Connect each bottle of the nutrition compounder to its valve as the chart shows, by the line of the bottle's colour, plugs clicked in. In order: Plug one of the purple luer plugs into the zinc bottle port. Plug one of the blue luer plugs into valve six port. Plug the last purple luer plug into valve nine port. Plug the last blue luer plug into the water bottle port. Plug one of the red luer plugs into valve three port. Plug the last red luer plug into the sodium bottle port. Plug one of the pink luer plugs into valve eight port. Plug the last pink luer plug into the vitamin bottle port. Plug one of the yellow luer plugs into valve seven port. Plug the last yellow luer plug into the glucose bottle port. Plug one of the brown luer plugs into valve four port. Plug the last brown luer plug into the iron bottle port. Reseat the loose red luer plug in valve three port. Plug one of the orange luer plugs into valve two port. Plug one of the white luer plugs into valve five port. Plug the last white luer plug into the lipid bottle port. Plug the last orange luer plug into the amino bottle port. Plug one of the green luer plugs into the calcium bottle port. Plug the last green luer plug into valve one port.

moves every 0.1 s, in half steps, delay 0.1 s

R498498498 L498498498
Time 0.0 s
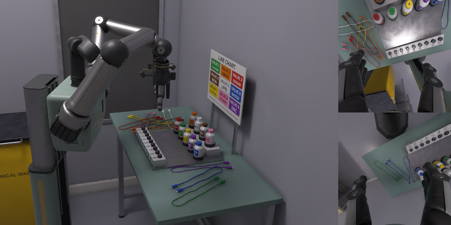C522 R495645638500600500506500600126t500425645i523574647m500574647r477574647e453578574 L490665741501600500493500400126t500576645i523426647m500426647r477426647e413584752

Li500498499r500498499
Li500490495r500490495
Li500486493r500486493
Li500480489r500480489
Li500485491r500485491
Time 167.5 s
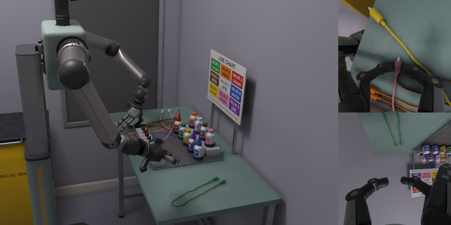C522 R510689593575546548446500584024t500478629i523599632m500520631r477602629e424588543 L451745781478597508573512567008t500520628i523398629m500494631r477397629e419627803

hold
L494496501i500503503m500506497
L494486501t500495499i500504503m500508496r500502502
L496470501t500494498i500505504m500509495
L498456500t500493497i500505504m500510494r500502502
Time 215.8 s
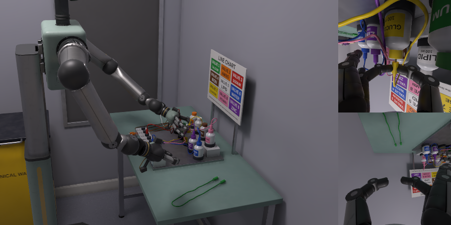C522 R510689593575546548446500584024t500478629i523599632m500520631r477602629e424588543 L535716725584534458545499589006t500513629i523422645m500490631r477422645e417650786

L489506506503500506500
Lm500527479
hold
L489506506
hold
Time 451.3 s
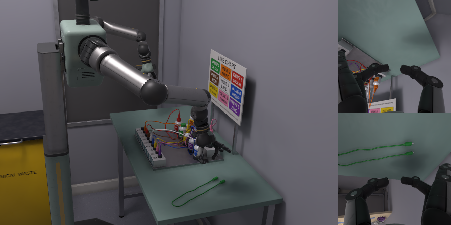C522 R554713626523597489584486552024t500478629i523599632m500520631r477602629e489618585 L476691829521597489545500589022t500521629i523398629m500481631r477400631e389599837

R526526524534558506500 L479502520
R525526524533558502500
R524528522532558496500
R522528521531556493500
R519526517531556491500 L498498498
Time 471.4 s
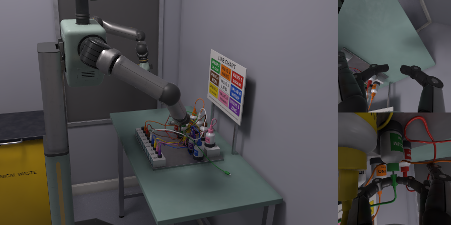C522 R526715746513550586401500515006t500486630i523577645m500510633r477577646e502633624 L472692833517598491545500589022t500521629i523398629m500481631r477400631e389598837

R497510482
R497512482
R495514485
R495516485
R495518485
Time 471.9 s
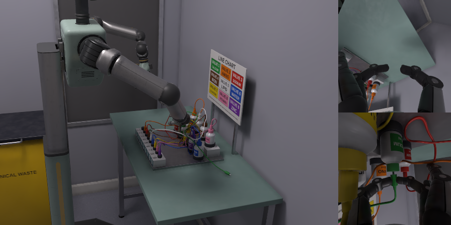C522 R526715746513550586401500515006t500486630i523577645m500510633r477577646e502633624 L471692833517598491545500589022t500521629i523398629m500481631r477400631e389598837

R495518485
R495520485
R495522485
R495524483
R495520485
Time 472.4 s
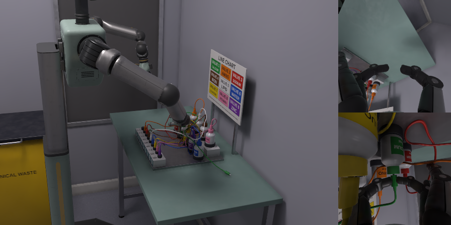C522 R526717746513550586401500515007t500486630i523577645m500510633r477577646e501634624 L472692833517598491545500589022t500521629i523398629m500481631r477400631e389598837

hold
R496510487
R496504489
R496502489
hold
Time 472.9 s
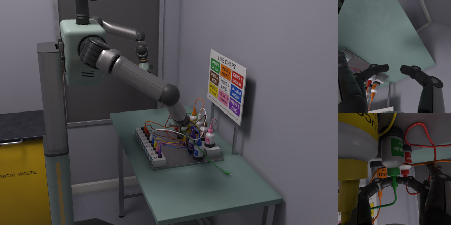C522 R526717746513551585401500515007t500486630i523577645m500510633r477577646e501634624 L472692833517598491545500589022t500521629i523398629m500481631r477400631e389598837

hold
hold
R497498496500500500500
hold
hold
hold
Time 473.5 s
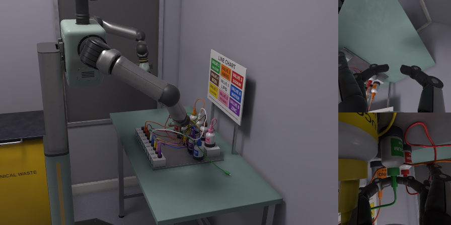C522 R526717746513551585401500515007t500486630i523577645m500510633r477577646e501634625 L472692833517598491545500589022t500521629i523398629m500481631r477400631e389598837

R498498498
hold
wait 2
Rt500519487i500501500r500501499
Rt500513490i500508496m500480484r500508496
Rt500503497i500514492m500495494r500516491
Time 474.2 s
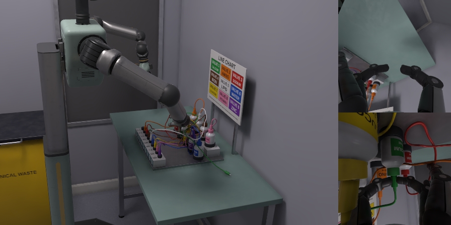C522 R526717746513551585401500515007t500486630i523579644m500510633r477579645e501634625 L472692833517598491545500589022t500521629i523398629m500481631r477400631e389598837

Rt500496500i500518489m500506498r500519489
Rt500495499i500515490m500507498r500516490
Rt500495499i500511492m500508499r500512491
Rt500496499i500507494m500504500r500506495
Rt500497499i500505496
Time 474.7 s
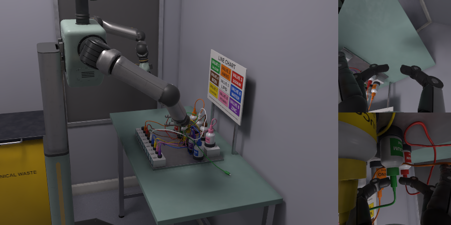C522 R526717746513551585401500515019t500481629i523599632m500518630r477600631e501634625 L472692833517598491545500589022t500521629i523398629m500481631r477400631e389598837

Rm500499501r500502498
hold
R499498496i500501499r500501499
Rt500500501r500503498
R499494494
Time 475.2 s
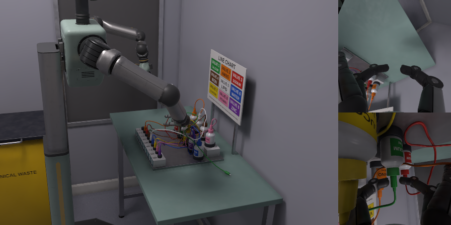C522 R526717746513551585401500515019t500480628i523602629m500517631r477600631e501634625 L472692833517598491545500589022t500521629i523398629m500481631r477400631e389598837

R497482482498500500500t500501501r500502498
R495468470
R494450468
R495434472t500501501
R494430477t500501500
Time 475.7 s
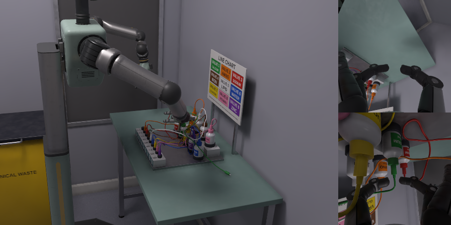C522 R525707740513552585401500515019t500480629i523602629m500517631r477603629e503627616 L472692833517598491545500589022t500521629i523398629m500481631r477400631e389598837

R496428478
R496436478e503460469
R494450479e502466475
R496472487
hold
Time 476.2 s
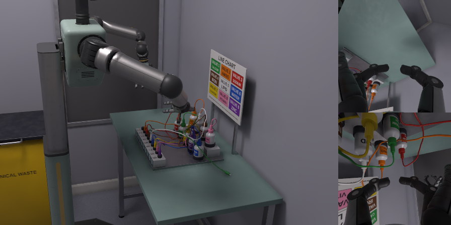C522 R524693735513552585401500515018t500481629i523602629m500517631r477603629e503618608 L472692833517598491545500589022t500521629i523398629m500481631r477400631e389598837

R500498498
hold
R501490492498498500500t500498500m500502500
R503456469486490502500m500503500
R510428441472482505500
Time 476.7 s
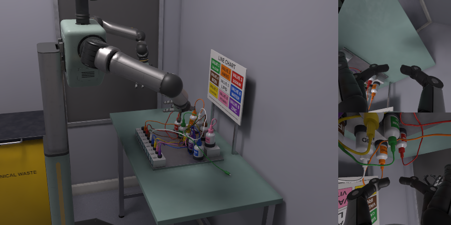C522 R525689733509555583401500512020t500480629i523602629m500518631r477603629e503613606 L472692833517598491545500589022t500521629i523398629m500481631r477400631e389598837

R528436414460472505500
R542460393450464507500e514394512
R549488386446464505500
R553506387447466501500
R554518389451468498500
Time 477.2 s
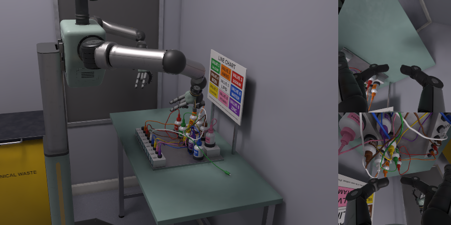C522 R534681708489583555401496486023t500479629i523603629m500520631r477603629e505593606 L472692833517598491545500589022t500521629i523398629m500481631r477400631e389598837

R556526389453470496500
R555532387454472494500
R552540389456472491500e517508564
R552556391456472490500e517538564
R548574394457472487500e515552560
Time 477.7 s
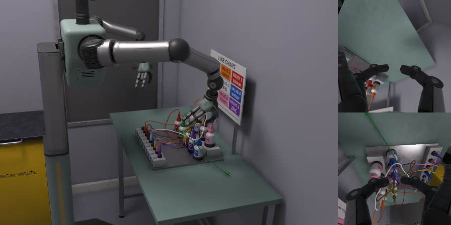C522 R549691678485598513408491462023t500479629i523603629m500520631r477603629e509585620 L472691833517598491545500589022t500521629i523398629m500481631r477400631e389598837

R548582402459474485500e512558559
R545590407458474483500e506570558
R538602418460476483500e500584557
R529608432466478482500e495596552 Le504502501
R519600456477484486500e488598545
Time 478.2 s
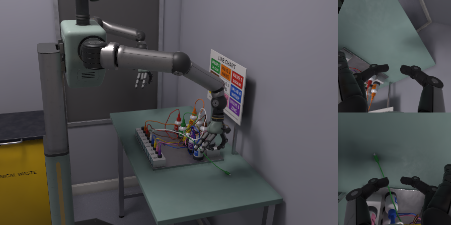C522 R562716653500597476417486446023t500479629i523603629m500520631r477603629e511602634 L472692833517598491545500589022t500521629i523398629m500481631r477400631e388599837

R508578476e484578537
R500548488497498496500
hold
hold
hold
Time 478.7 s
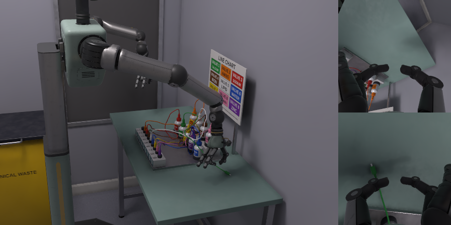C522 R565730649506595469419486443023t500479629i523603629m500520631r477603629e509617640 L472692833517598491545500589022t500521629i523398629m500481631r477400631e388598837

hold
hold
R495500497
hold
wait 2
B502495506
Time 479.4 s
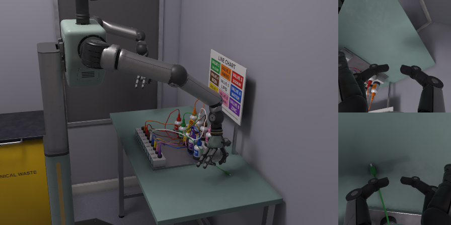C522 R564730649506595469419486443023t500479629i523603629m500520631r477603629e509617640 L472692833517598491545500589022t500521629i523398629m500481631r477400631e388598837

B506485519
B510474533
B510472535
B508479526
hold
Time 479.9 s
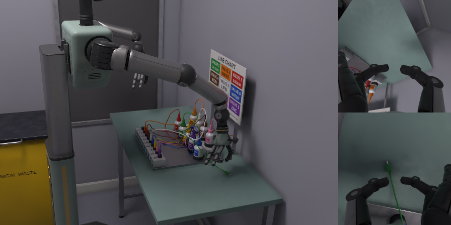C522 R575731656509595470425486435023t500479629i523603629m500520631r477603629e519617643 L466691831518598493537500593022t500521629i523398629m500481631r477400631e383598829

hold
hold
hold
hold
hold
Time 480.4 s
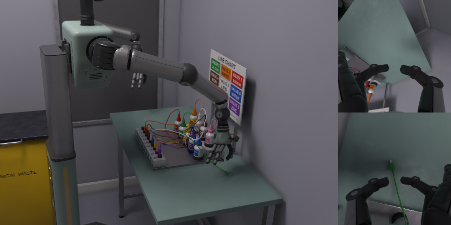C522 R575729658509595470425486435023t500479629i523603629m500520631r477603629e521617643 L464692833518598492536501593022t500521629i523398629m500481631r477400631e381598828

hold
hold
hold
hold
R504516487513494504500 L498498498
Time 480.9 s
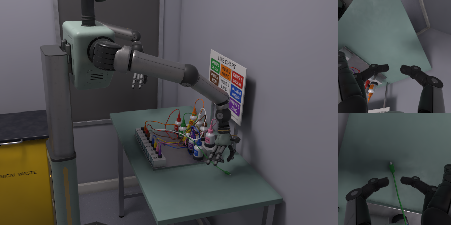C522 R576730657509595470425486435023t500479629i523603629m500520631r477603629e521617643 L465692832518598493536500593022t500521629i523398629m500481631r477400631e382598828

R512538478524488508500
R514550473528486509500
R509552480528488509500
R504542487517492505500
R500530498
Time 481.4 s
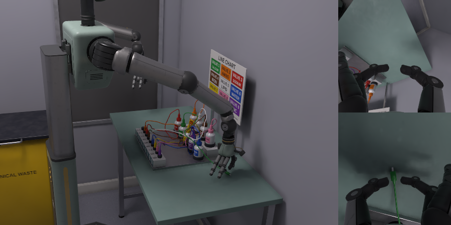C522 R578742653503600491433496426023t500479629i523603629m500520631r477603629e519625637 L465691831518598493536500593022t500521629i523398629m500481631r477400631e382598828

R498520500
R496510499
hold
R497500494
hold
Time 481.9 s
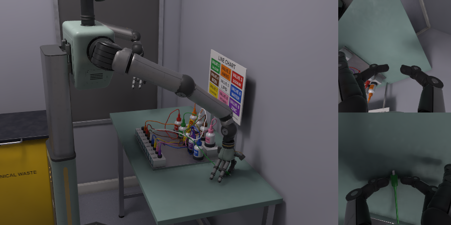C522 R578746654504600491434496425023t500479629i523603629m500520631r477603629e518628640 L465692832518598492536500593022t500521629i523398629m500481631r477400631e382598828

hold
hold
hold
R496496499
hold
R495496497
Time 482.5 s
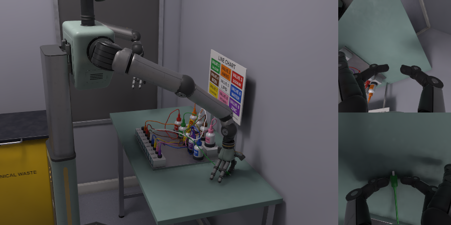C522 R578746654504600491434496425023t500479629i523603629m500520631r477603629e518628639 L465692832518598492536500593022t500521629i523398629m500481631r477400631e382598828

R495498497
hold
hold
R496498499
R494498499
R494498499
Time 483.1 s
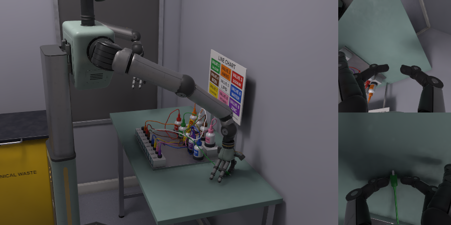C522 R578746654504600491434496425023t500479629i523603629m500520631r477603629e518628639 L465692832518598493536500593022t500521629i523398629m500481631r477400631e382598828

hold
R495500497
R495504497
R498506498
R498498498
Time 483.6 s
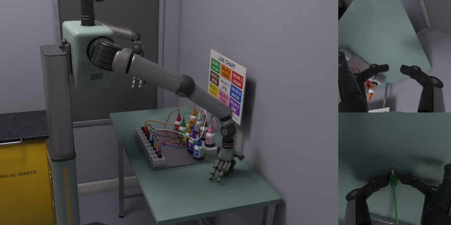C522 R578746654504600491433496425022t500480628i523603629m500520631r477603629e518628640 L465691832518598493536500593022t500521629i523398629m500481631r477400631e382598828

R495496497
hold
Rt500499500
hold
hold
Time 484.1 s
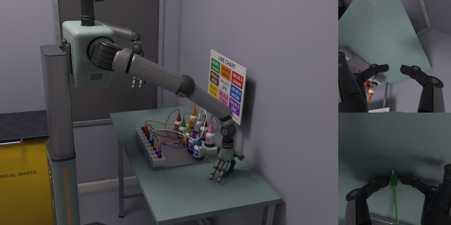C522 R578746654504600491434496425023t500479629i523603629m500520631r477603629e518628639 L465692832518598493536500593022t500521629i523398629m500481631r477400631e382598828

Rt500501500m500499500
R497500496t500504500m500496500
R497502496t500505500m500495500
Rm500495500
Rt500503501m500495500
Rt500502501m500495500
